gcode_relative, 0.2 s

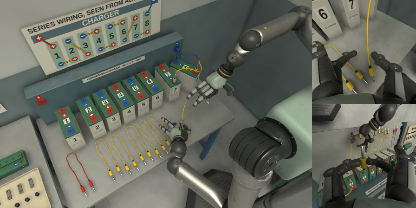R 407 100 1089, 1 49 -87, -1 87 49, 9, tips 0 -15 128, 23 78 145, 0 11 130, -23 78 145. L 447 169 841, 65 -55 -52, -68 -73 -7, 33, tips 0 26 144, 23 -98 133, 0 -25 146, -23 -102 129. Base. Camera 4 614 1918, 48 -31 -82, -51 -86 2

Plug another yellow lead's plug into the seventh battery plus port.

T1 G91 G1 X-0.3 Y0.2 Z26.2 A0.4 B0.1 C-0.2 S0.0
T2 G91 G1 X-4.2 Y-0.5 Z-1.5 A0.0 B0.1 C0.2 S33.5
